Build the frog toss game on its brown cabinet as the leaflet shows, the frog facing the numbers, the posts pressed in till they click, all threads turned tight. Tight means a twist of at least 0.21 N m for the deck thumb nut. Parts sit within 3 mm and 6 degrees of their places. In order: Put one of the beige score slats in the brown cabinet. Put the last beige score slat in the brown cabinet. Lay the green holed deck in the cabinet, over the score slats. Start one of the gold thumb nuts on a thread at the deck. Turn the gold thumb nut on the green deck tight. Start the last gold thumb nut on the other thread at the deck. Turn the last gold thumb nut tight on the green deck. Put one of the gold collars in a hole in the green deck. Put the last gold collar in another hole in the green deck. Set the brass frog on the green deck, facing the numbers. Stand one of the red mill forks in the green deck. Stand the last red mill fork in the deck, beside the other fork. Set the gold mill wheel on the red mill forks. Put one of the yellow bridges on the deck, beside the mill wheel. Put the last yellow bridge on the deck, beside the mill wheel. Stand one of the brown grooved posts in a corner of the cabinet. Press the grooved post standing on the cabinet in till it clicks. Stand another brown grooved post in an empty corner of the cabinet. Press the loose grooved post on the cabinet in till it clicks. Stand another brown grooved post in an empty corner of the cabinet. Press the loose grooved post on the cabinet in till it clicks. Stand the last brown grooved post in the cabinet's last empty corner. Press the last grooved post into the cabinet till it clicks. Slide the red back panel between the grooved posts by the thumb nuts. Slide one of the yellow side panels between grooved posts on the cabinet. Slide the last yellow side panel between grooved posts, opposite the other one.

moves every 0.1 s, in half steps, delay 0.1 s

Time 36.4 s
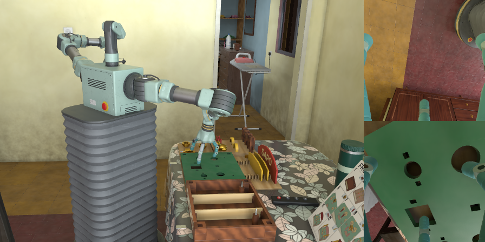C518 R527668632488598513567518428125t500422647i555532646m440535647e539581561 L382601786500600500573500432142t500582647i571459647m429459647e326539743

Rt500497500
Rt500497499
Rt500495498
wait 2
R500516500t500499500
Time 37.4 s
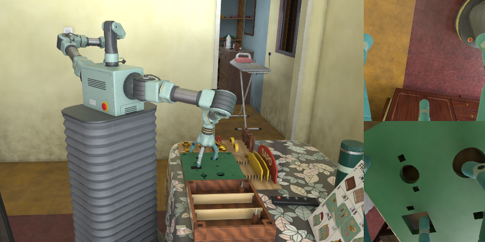C518 R527674633488598513567518428129t500416645i555532646m440535647e540582563 L382601786500600500573500432142t500582647i571459647m429459647e326539743

hold
hold
Rt500500501
Rt500504502
Rt500506503
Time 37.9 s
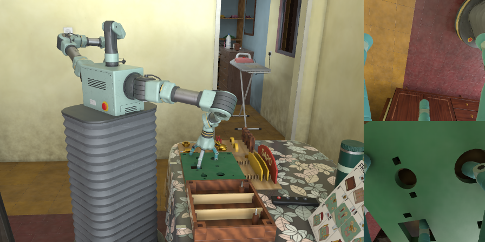C518 R527677632488598514567518428129t500416646i555532646m440535647e541583564 L382601786500600500573500432142t500582647i571459647m429459647e326539743

Rt500504502i484491501m514492502
R500500497500500500500t500504501i486492501m516491502
Rt500503500i486492501m514492502
Rt500507500i484491499m516491500
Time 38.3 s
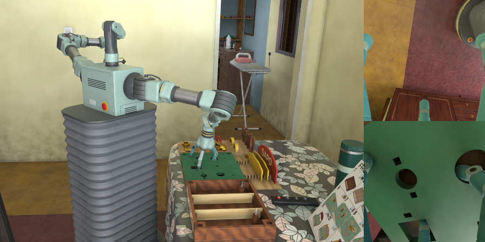C518 R527677633488598514567519428112t500417646i546526647m451528648e540583564 L382601786500600500573500432142t500582647i571459647m429459647e326539743

Rt500507499m516491499
Rt500509499i485493498
Rt500507500m515494499
Rt500503502i484495498
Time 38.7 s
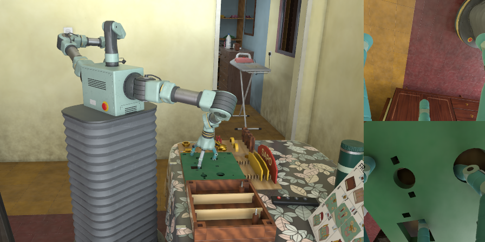C518 R527677632487598514567519428104t500423644i545523647m454525648e540583564 L382601786500600500573500432142t500582647i571459647m429459647e326539743

Rt500510505
Rt500511505
Rt500511505
hold
hold
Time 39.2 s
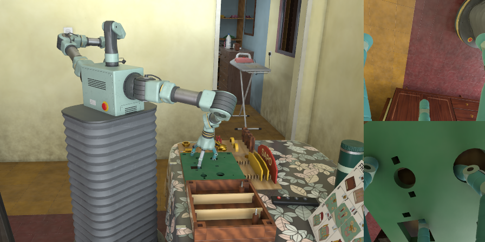C518 R527677632486598515567520428103t500425648i545524648m453525648e540583563 L382601786500600500573500432142t500582647i571459647m429459647e326539743

hold
R499486498
R499470498
R500446497
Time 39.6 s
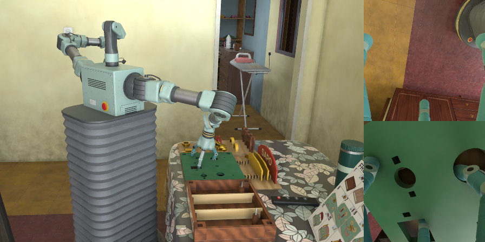C518 R527677632486598516566521428103t500425648i545524648m453525649e540583563 L382601786500600500573500432142t500582647i571459647m429459647e326539743

R503422495t500485494
R512400483t500477490
R522392467t500477490
R538410441t500482490i484498498m515496499
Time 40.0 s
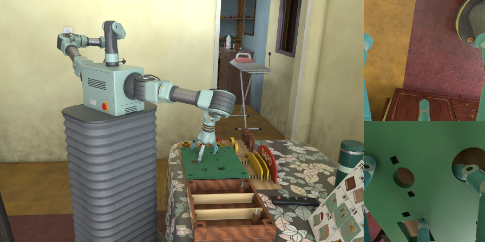C518 R528664631487598515567520428112t500411642i545521648m453524649e536580555 L382601786500600500573500432142t500582647i571459647m429459647e326539743

R547440415496500498500t500494497
R544470392t500509505i485499498
R532484377e414520413
R517492371e404524410
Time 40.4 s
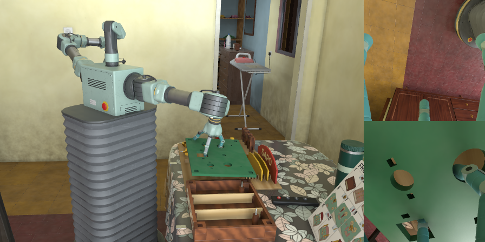C518 R535655620487598515567519428118t500400637i544522648m453524649e528580545 L382601786500600500573500432142t500582647i571459647m429459647e326539743

R506492367e399526420
R498494368495498497500
R496492367
R491492368
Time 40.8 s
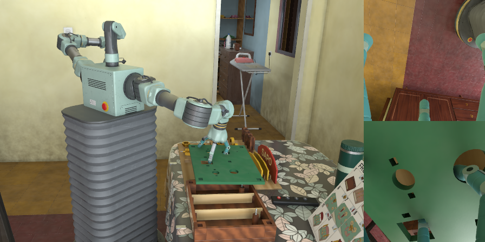C518 R537655598487598515567519428114t500407641i544523647m453525649e510584530 L382601786500600500573500432142t500582647i571459647m429459647e326539743

R491492368e404492451
R490492369e406488457
R489494368e413484465
R489496368e421478472
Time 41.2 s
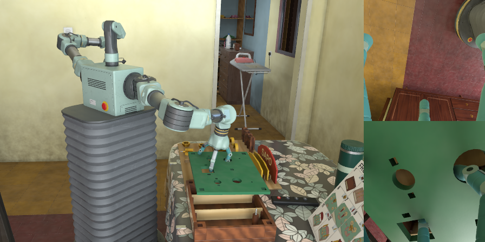C518 R536654577488598514567519428114t500408641i544523647m453525649e494583520 L382601786500600500573500432142t500582647i571459647m429459647e327539743

R487498369495500497500e428478478
R488502376e441478484
R489504388e449484487
R491512409
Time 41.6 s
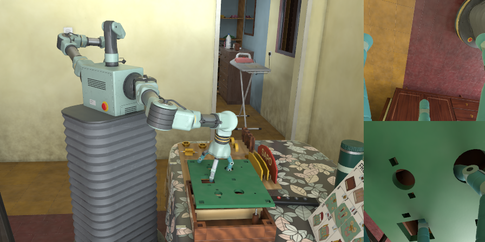C518 R535655555488598513567518428114t500408641i544523647m453525649e481580516 L382601786500600500573500432142t500582647i571459647m429459647e327539743

R493516434
R494514461
hold
hold
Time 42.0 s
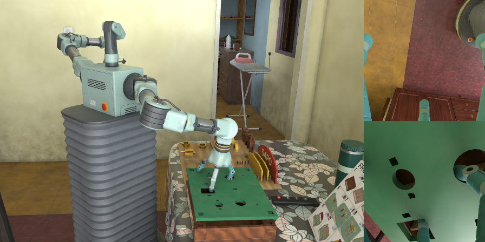C518 R534658543488598513568518428114t500408641i544523647m453525649e476580515 L382601786500600500573500432142t500582647i571459647m429459647e327539743

R499494498495500497500
hold
hold
hold
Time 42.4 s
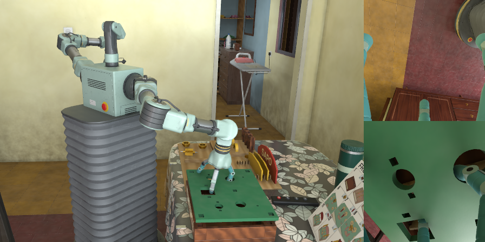C518 R534659542489599512568517428114t500408641i544523647m453525649e476580515 L382601786500600500573500432142t500582647i571459647m429459647e327539743

R497498500495500497500
R497502503492500496500
R498506504491502495500
R498506504
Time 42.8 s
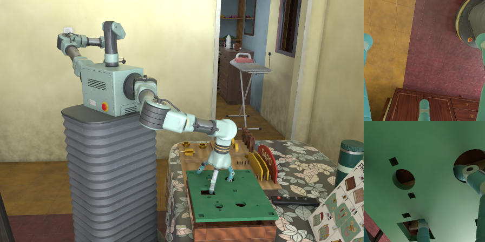C518 R534659542490599510568515428114t500408641i544523647m453525649e476580515 L382601786500600500573500432142t500582647i571459647m429459647e327539743

R498506501
R497504500496500498500
R497504500
R499502498
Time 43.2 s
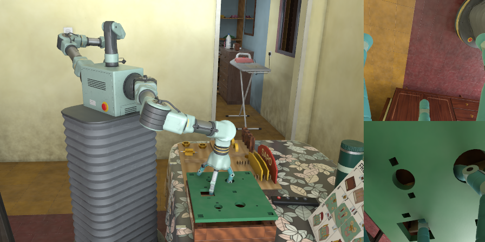C518 R534661542491599509567513427114t500408641i544523647m453525649e476581515 L382601786500600500573500432142t500582647i571459647m429459647e327539743

R499502498
R499504498
R499506498
R499508498
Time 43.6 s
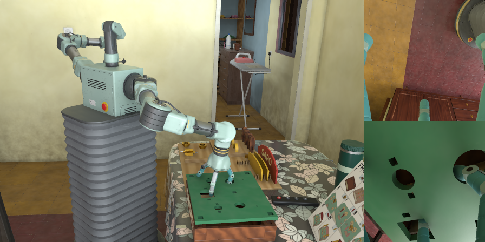C518 R534663542491599508567512427113t500408642i544523647m453524649e477581515 L382601786500600500573500432142t500582647i571459647m429459647e327539743

R499510498
R499510498e501516502
R498510501t500515506e501516502
R498508501t500523508e504510502
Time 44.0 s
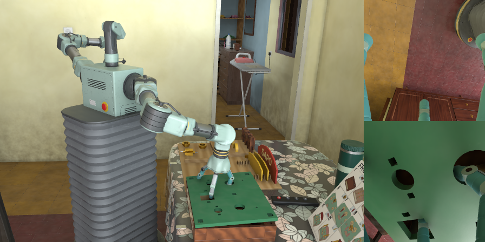C518 R534665542491599508567512427112t500409642i543522647m453524649e477582515 L382601786500600500573500432142t500582647i571459647m429459647e327539743

R499508498t500529509
R499492498t500529507 L497498500
Rm515493499
R500492497t500526506i487495498
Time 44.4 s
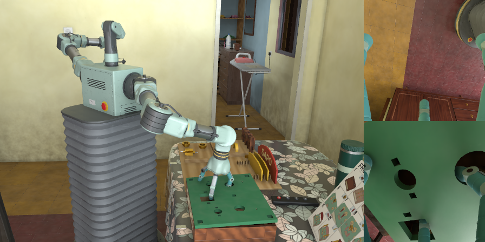C518 R533666543489599510567515427106t500420646i543525648m453527649e478584515 L382601786500600500573500432142t500582647i571459647m429459647e327539743

hold
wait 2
R502498496
R502494496493500495500
R502490496495500497500
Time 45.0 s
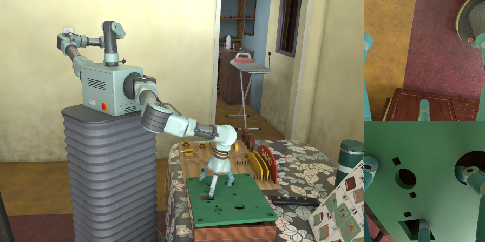C518 R533665543488599510567515427104t500424648i543525648m453527649e478583515 L382601786500600500573500432142t500582647i571459647m429459647e327539743

R500486497497500500500
R500482497497500500500
R499480498497500503500
R499480498497500503500t500484495
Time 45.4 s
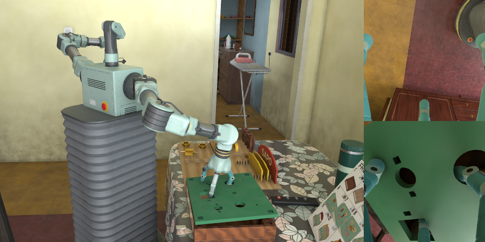C518 R534663542486598511567517428097t500434650i543524648m453527649e479581516 L382601786500600500573500432142t500582647i571459647m429459647e327539743

R498478501500500503500t500477492
R498478501500500503500t500477492i486497498
R496484501500500503500t500478489i486499498
R494494499t500488494m514495499
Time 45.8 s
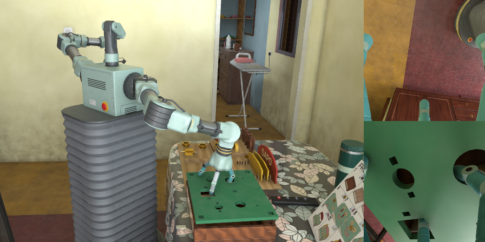C518 R534661543484598511567519428110t500412643i543522647m454524649e480580516 L382601786500600500573500432142t500582647i571459647m429459647e327538743

R497500500t500504502e504510502
R497504500e504512502
R500504500t500528511
R497504500t500530510
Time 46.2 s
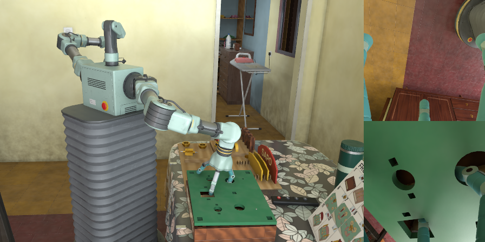C518 R534662543483598511566520428113t500408641i543523647m454525649e480580516 L382601786500600500573500432142t500582647i571459647m429459647e327538743

R497504500t500531508
R497504500t500526505
R499506498t500512503i487497498
R499508498t500498501m514492499
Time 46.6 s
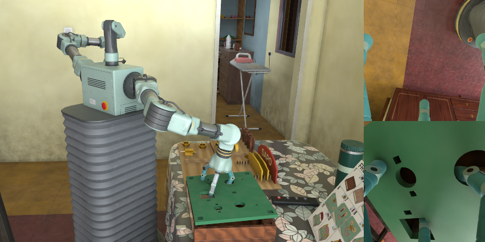C518 R533663543483598512566520428095t500436650i543524647m454527650e481581516 L382601786500600500573500432142t500582647i571459647m429459647e327538743

R500508500
R497508500t500481495
R497508500t500477492m514494499
R497508500t500477490
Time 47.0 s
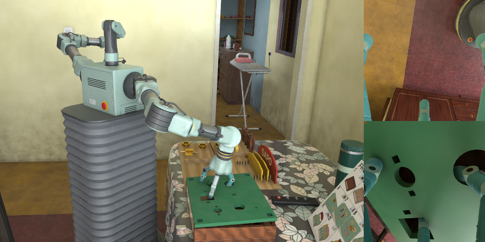C518 R533666543482598512566521428106t500419646i543523647m454525650e481582516 L382601786500600500573500432142t500582647i571459647m429459647e327538743

R499506498t500478488m515495499
Rt500490495
Rt500507504m514496499
hold
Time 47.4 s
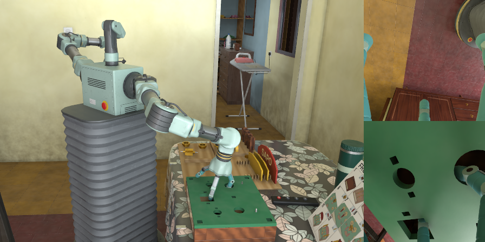C518 R533667543482598510566519428117t500401637i543523647m454524649e482583516 L382601786500600500573500432142t500582647i571459647m429459647e327538743

hold
R497496500500500497500
R497496497
R497498497499498498500
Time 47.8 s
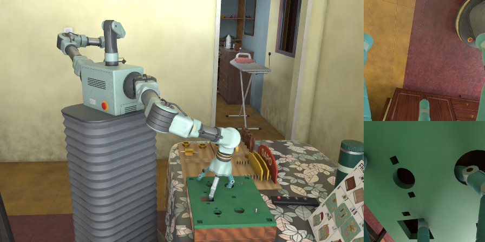C518 R533667543483598510567519428110t500412643i543523647m454524649e482583516 L382601786500600500573500432142t500582647i571459647m429459647e327538743

hold
R497500500
R498502501
hold
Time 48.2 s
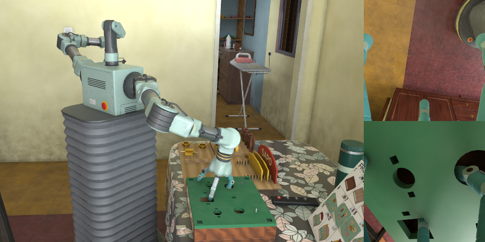C518 R533668542482598509567519428110t500412643i543523647m454524649e482582517 L382601786500600500573500432142t500582647i571459647m429459647e327538743

hold
Rt500513504
Rt500518505
Rt500522506
R500500497t500521506m515495499
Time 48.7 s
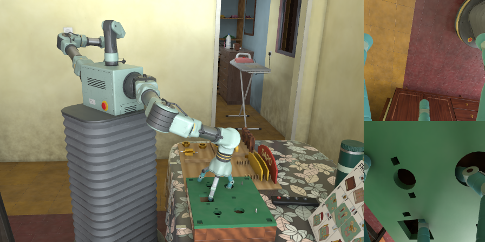C518 R533668543482598509567519428107t500418645i542524646m453525649e483583517 L382601786500600500573500432142t500582647i571459647m429459647e327538743

R500498497t500516506i488496498
R500496497t500511505i488495498m515493499
R500496497498500494500
R500494497
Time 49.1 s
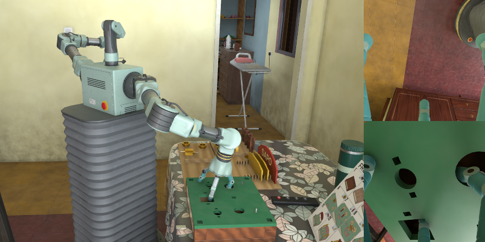C518 R533667543481598511567521428105t500420647i543525646m453526649e483583517 L382601786500600500573500432142t500582647i571459647m429459647e327538743

hold
R500496497
R500500497
R500504497
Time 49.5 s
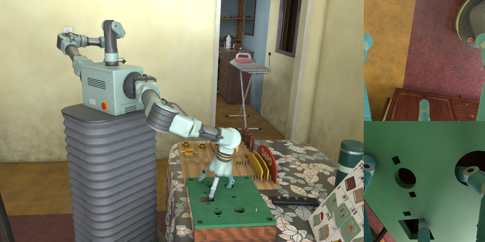C518 R533667543481598511567521428105t500420647i543524646m454525649e482582517 L382601786500600500573500432142t500582647i571459647m429459647e327538743

hold
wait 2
Rt500497497i513508500m488507499
Rt500493495i516509499m484509498
Rt500491493i516509498m484510497
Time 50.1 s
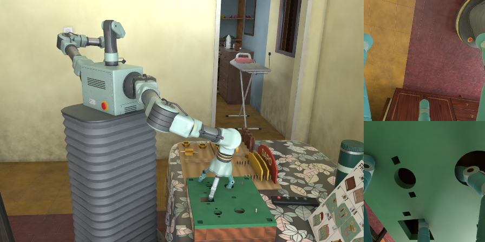C518 R533667543481598511567521428107t500419647i544524647m453525649e483582517 L382601786500600500573500432142t500582647i571459647m429459647e327538743

Rt500492495i512507498m484510495
R499502498502500499500t500500501i508506499m494504499
R499502498t500508504i505505500m500500501
Rt500511505i502504501m504497503
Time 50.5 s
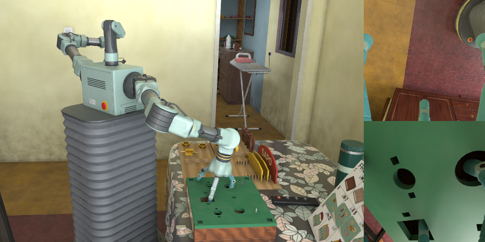C518 R533668543483598510567519428139t500410641i560532646m434537646e482583516 L382601786500600500573500432142t500582647i571459647m429459647e327538743

Rt500513505i497503502m505497503
Rt500520506i493501502
Rt500525506i489498502
Rt500527505i493496500
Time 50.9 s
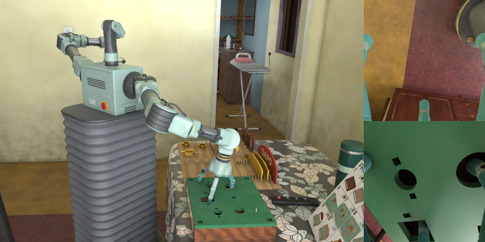C518 R533668543482598511567521429129t500420646i557536648m438534649e482583517 L382601786500600500573500432142t500582647i571459647m429459647e327538743

Rt500527504i500497499
R502506493496500498500t500523504i504498499
Rt500517504
R504506492t500508503
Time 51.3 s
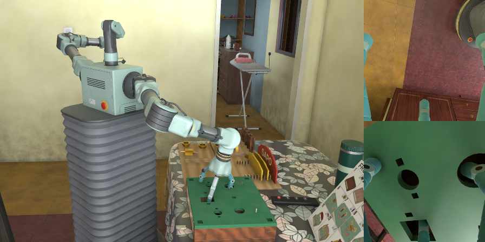C518 R533667544481597513567522429120t500429648i554532647m439533649e482583517 L382601787500600500573500432142t500582647i571459647m429459647e327538743

R502502490t500503502
R501494492t500499501e493500498
R501482494t500494499e486496496
R497470497t500489496
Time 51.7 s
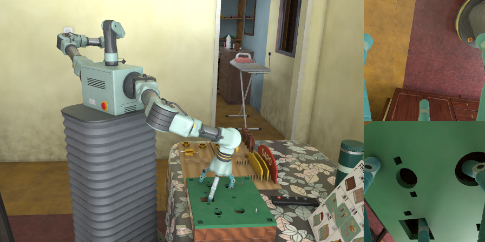C518 R533667543481598512567521429123t500426649i556532647m439533649e483582517 L382601786500600500573500432142t500582647i571459647m429459647e327538743

R497460497t500485494
R496462498t500497498i501501500m500501499
Rt500506501i502502499m500502498
Rt500509502
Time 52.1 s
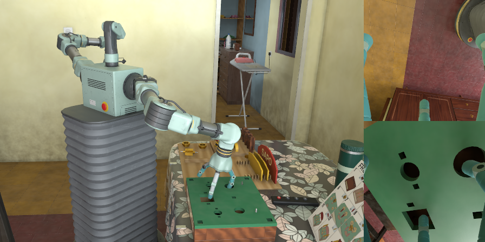C518 R533662542483598510567520429131t500414644i556532647m439533649e481580516 L382601786500600500573500432142t500582647i571459647m429459647e327539743

R500496500t500506501
Rm499501499
hold
hold
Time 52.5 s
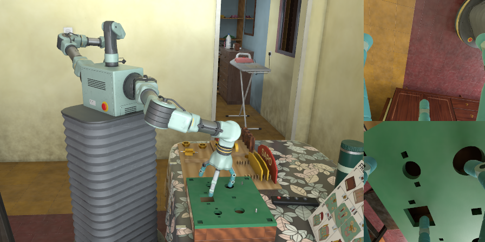C518 R533660542483598510567520429127t500423646i558533646m439535647e481579516 L382601786500600500573500432142t500582647i571459647m429459647e327539743

hold
R497498500
hold
hold
R496498498
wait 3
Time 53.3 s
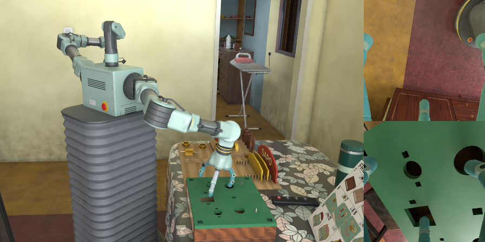C518 R533660542483598510567520429127t500423646i558533646m439535647e480579516 L382601786500600500573500432142t500582647i571459647m429459647e327539743

R504482512500498500500t500507500i496498500m503498500
R513466526t500515500i489494500m510495500
R531456560500494497500t500514500i489494500m510495500e536492510
R546458589499490496500t500511500i489494500m509495500e561500518
R561468620499486493500t500506500i489494500m509494500e588508529
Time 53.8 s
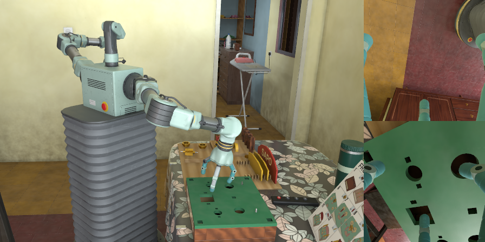C518 R535656546483598510568519429107t500436647i550529646m446532647e483578516 L382601786500600500573500432142t500582647i571459647m429459647e327539743

R569478637499484493500t500505500i489494500m509494500e608510541
R573488644499484493500t500506500i490494500m510494500e621512554
R574494646499484493500t500508500i490494500m510494500e624510564
R574496646501484492500t500510500i490494500m510494500e626506576
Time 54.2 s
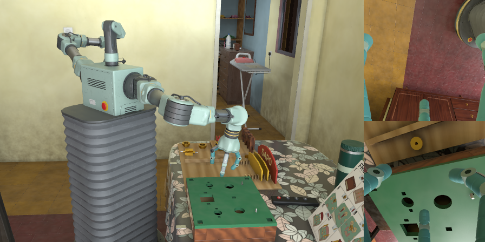C518 R546652567485599508574516435085t500443647i538522646m456525647e499579522 L382601786500600500573500432142t500582647i571459647m429459647e327538743

R575498647501484492500t500509500i495497500m511494500
R574498646502484493500t500512500i496497500m511494500
R574500649502484493500t500512500i497498500m505497500
R572500647502484493500t500512500m505497500
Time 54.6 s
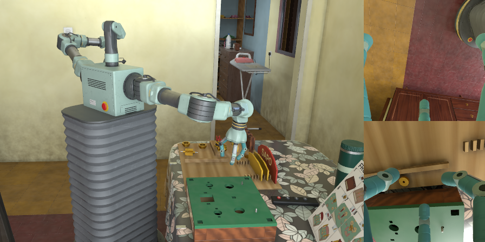C518 R558652592489599507581513442062t500455647i530517647m468518647e519580536 L382601786500600500573500432142t500582647i571459647m429459647e327539743

R574500649501484492500t500502499i495497499m505497498
R574500646501484492500t500509497i485492495m516491494e592492634
R575500647501484492500t500502500i498499500m502499500e585490640
R574502646501484492500t500509499i493496498m508496498
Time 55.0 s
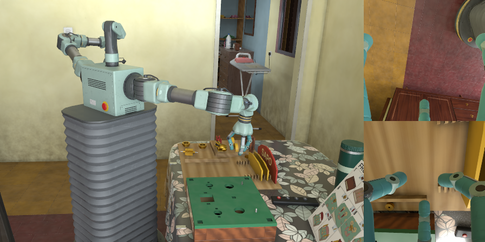C518 R571653617492599506586510450044t500465646i524514645m476514645e536579556 L382601786500600500573500432142t500582647i571459647m429459647e327539743

R574504646502484490500t500500502i508504503m492504503
R570508641502484493500
R564512631502486493500i507504502m493504502
R551520605502488493500t500499500
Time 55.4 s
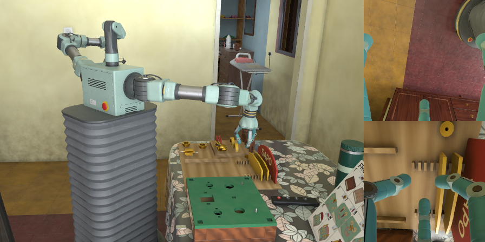C518 R583654641495600506591507458041t500469646i524514646m476514646e547578581 L382601786500600500573500432142t500582647i571459647m429459647e326539743

R537524575
R520520541502496496500
R509510518
hold
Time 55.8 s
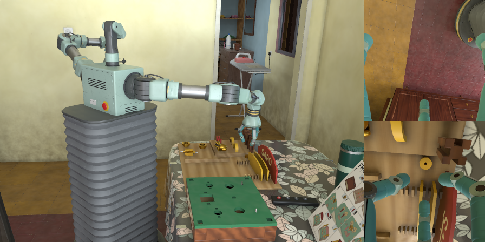C518 R591658656497600506593505463047t500469646i527516647m473516647e550581598 L382601786500600500573500432142t500582647i571459647m429459647e326539743

hold
hold
hold
hold
hold
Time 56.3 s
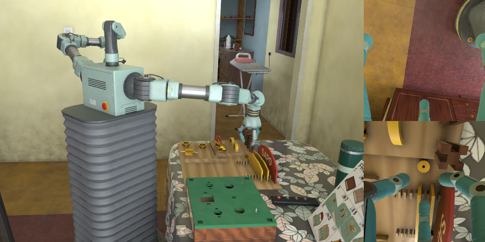C518 R591659657497600507593505464047t500469646i527516647m473516647e550581599 L382601786500600500573500432142t500582647i571459647m429459647e326539743

R499496496
hold
hold
hold
hold
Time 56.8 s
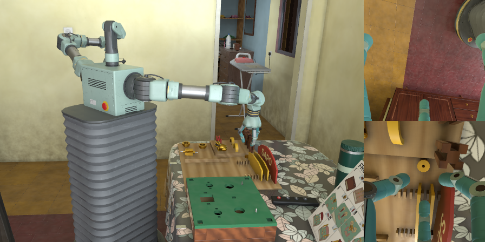C518 R591658657497600507593505463047t500469646i527516647m473516647e550581599 L382601786500600500573500432142t500582647i571459647m429459647e326539743

R499516498
R499536498498500501500
R499558498
R500568497
R500572497498500501500
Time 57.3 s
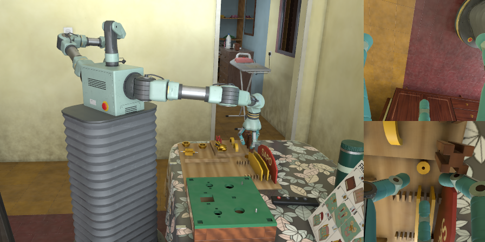C518 R591663657497600506593505463047t500469646i527516647m473516647e550584601 L382601786500600500573500432142t500582647i571459647m429459647e326539743

R499572496
R497564497498502501500
R497552497
R499532498
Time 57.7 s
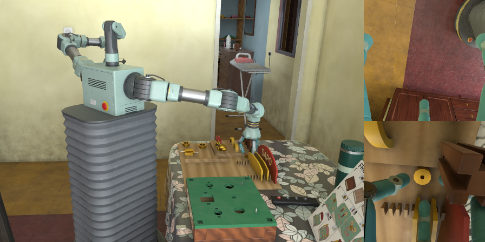C518 R592675656496600505593506463047t500469646i527516647m473516647e549591604 L382601786500600500573500432142t500582647i571459647m429459647e326539743

hold
hold
hold
hold
